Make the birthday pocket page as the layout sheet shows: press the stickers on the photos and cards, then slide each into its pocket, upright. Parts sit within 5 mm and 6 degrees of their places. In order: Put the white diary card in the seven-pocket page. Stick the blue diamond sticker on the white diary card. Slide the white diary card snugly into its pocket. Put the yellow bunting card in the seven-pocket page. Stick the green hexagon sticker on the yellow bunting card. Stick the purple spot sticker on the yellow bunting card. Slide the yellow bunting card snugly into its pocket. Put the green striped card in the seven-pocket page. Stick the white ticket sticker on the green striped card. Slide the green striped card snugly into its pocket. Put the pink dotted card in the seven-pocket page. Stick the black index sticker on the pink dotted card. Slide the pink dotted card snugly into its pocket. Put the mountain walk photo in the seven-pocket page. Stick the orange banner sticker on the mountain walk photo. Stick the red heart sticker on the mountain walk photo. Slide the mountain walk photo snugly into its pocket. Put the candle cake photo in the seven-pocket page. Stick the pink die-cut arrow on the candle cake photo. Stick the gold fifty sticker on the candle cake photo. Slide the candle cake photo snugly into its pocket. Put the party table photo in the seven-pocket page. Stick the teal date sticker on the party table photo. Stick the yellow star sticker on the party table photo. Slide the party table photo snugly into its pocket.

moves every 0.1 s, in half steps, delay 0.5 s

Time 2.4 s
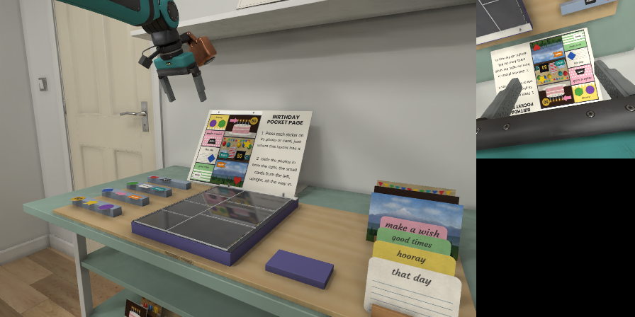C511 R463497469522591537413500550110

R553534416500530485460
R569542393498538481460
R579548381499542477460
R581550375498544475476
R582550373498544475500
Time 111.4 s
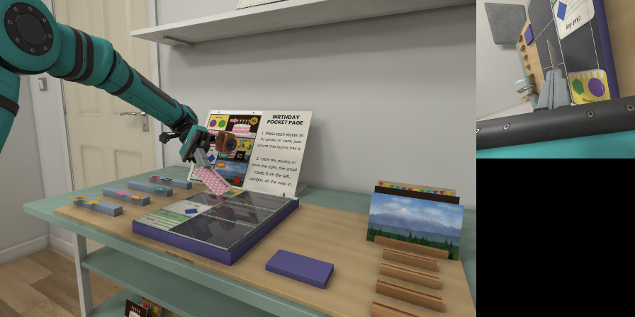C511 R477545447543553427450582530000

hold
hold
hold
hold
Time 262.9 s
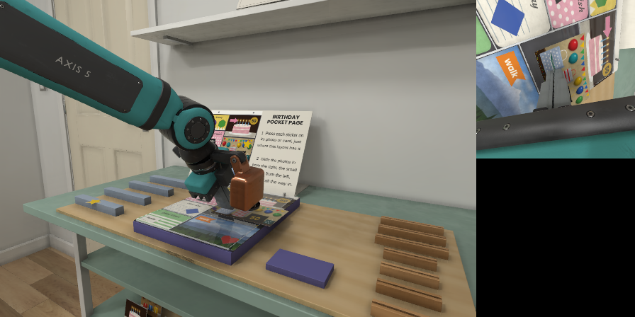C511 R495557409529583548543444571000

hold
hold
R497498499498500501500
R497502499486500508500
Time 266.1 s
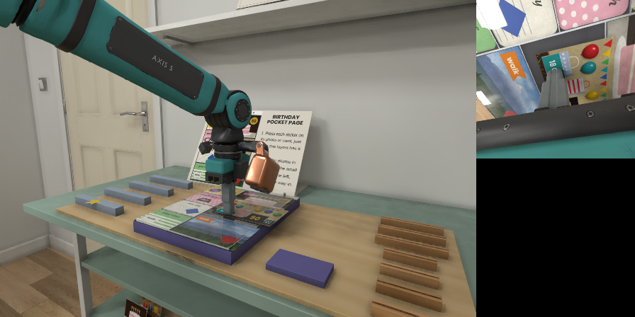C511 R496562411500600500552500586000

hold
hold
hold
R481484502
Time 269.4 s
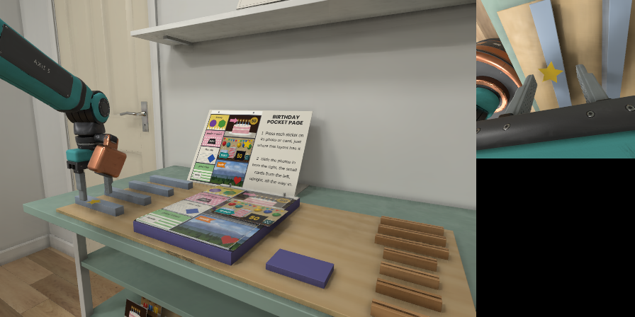C511 R406561435500600500550500587061

hold
hold
hold
R501498497500500500497
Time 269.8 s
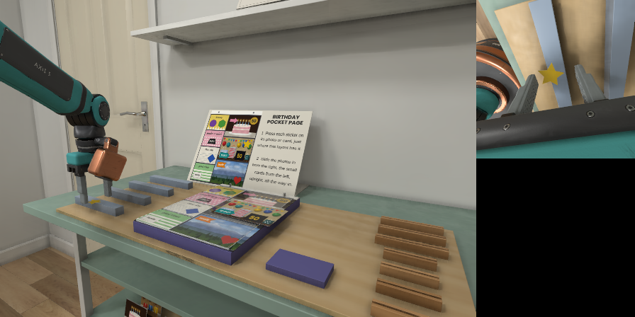C511 R406563434500600500550500586057

hold
R502498499500500500497
R500498500
R500498500500500500497
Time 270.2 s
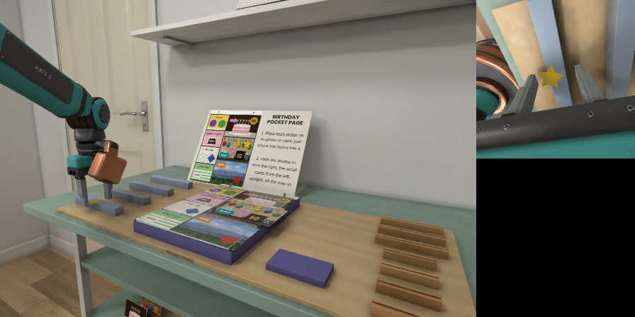C511 R406565434500600500550500586057

R499498498
R500498500500500500497
hold
R499498498500500500497
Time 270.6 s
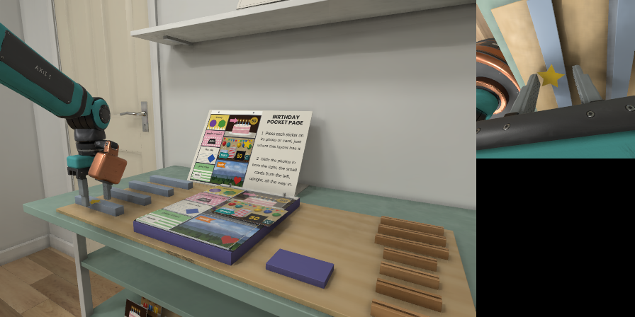C511 R406565434500600500550500586051

hold
R501498497500500500497
hold
R501498497500500500497
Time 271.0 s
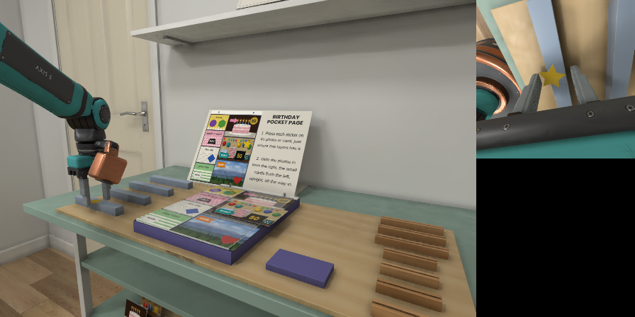C511 R406565434500600500550500586045

hold
R499486498502500499497
R499466498
R517448495
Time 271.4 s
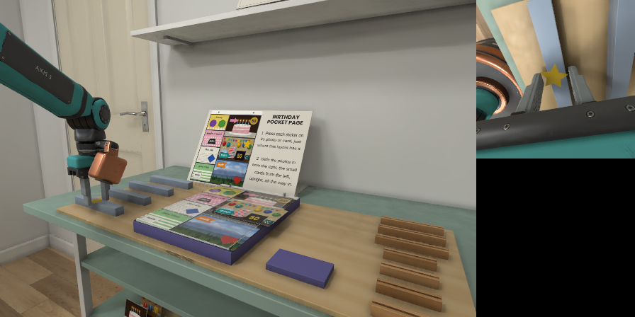C511 R406565434500600499550500586039

R552438488
R592448482
R622466475
R642482471500502500500
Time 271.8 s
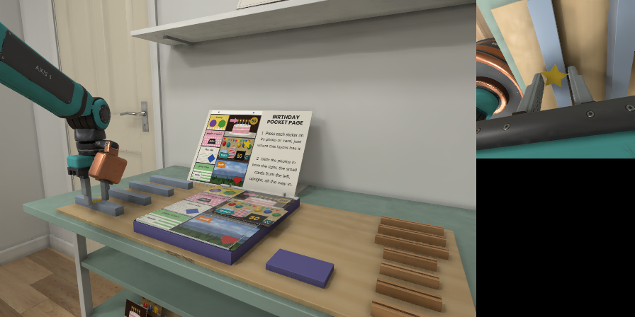C511 R406564434500600500550500586037

R650492469
R654496468
R656498467
R656498467
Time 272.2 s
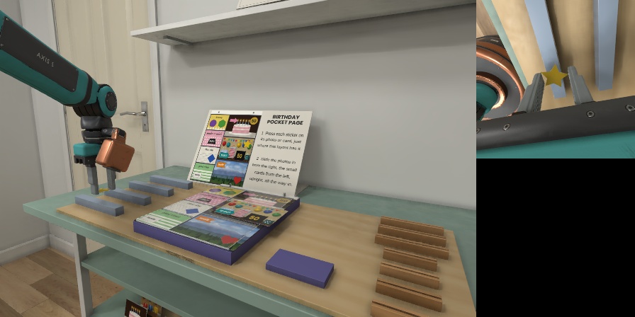C511 R414556433500600500550500586037

R656498467
R656498467
R656498467
R656498467
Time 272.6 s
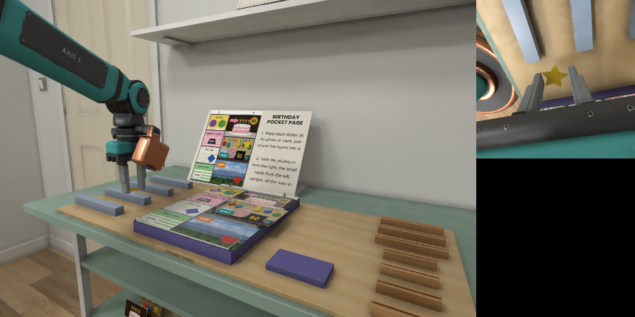C511 R437555429500600500551500586037

R657500469
R657498469
R656500467499502498500
R656498467
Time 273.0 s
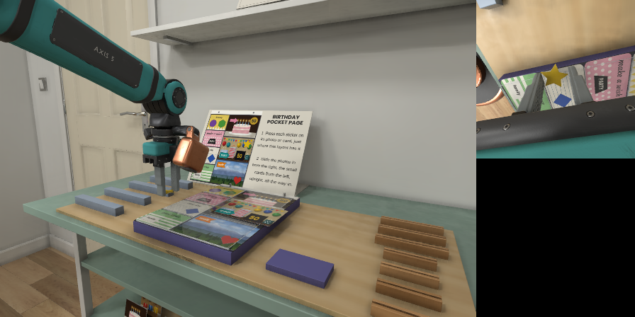C511 R460555424499600500551500586037

R656498467
R652500469
R648502470
R624510474
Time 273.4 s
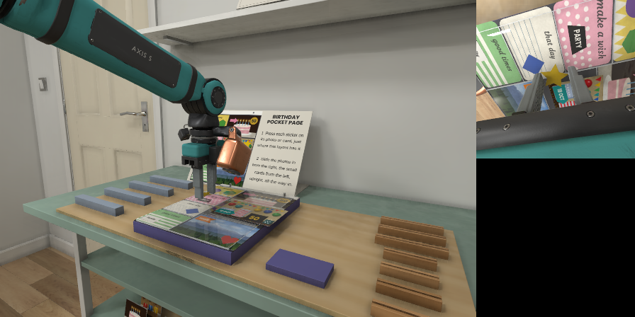C511 R484555420500600500551500586037

R586524482
R548530490
hold
R507512497
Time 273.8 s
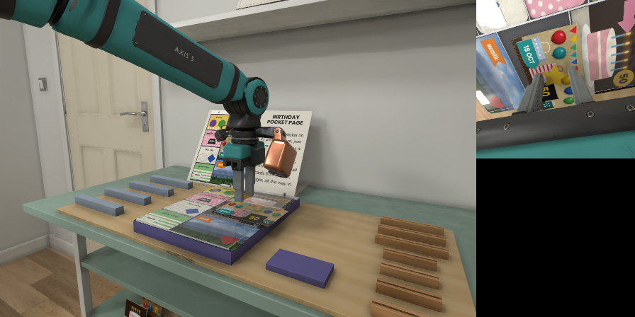C511 R508555415499600500552500586037

hold
hold
hold
hold
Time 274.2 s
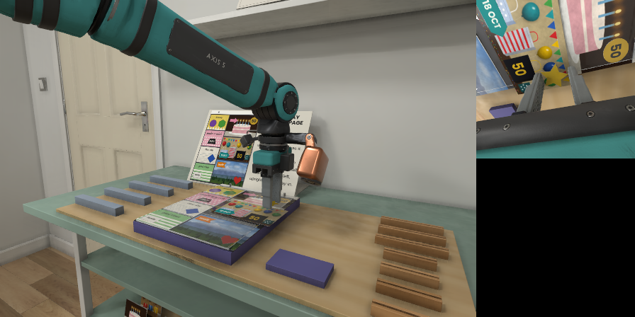C511 R521558413500600500552500586037

R497502499
R498506496
R498510496
R498510496
hold
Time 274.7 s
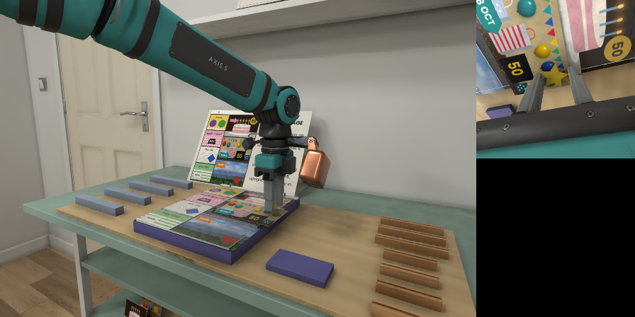C511 R522560413500600500552500586037

R497502499500500500503
hold
hold
R497494499
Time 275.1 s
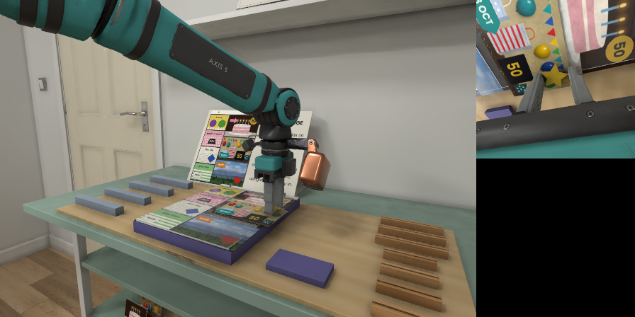C511 R522561413500600500552500586037

R497492499
R497490499
R497490499500500500460
R496494500
R494496501
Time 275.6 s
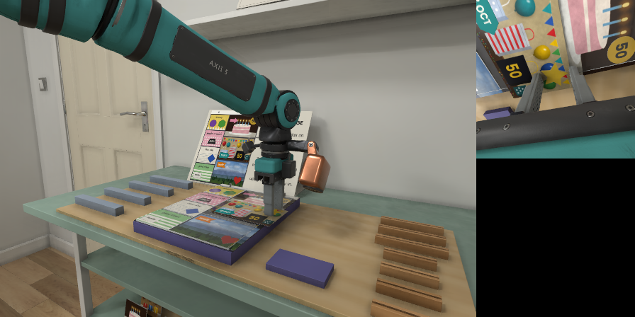C511 R522562413500600500552500586040

R494500501
R496502500
R497506499
R497508499
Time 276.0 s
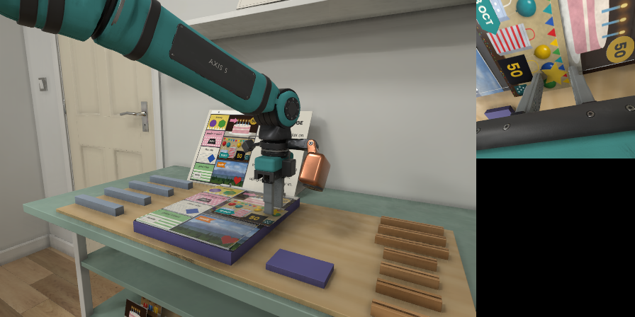C511 R522561413500600500552500586028

hold
hold
hold
R499488483
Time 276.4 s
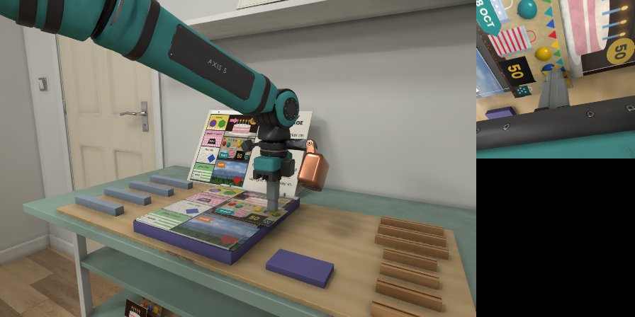C511 R522561413500600500552500586000

R501476467
R504474450
R505480446500502500540
R503490457500502500540
R501496473500500500540
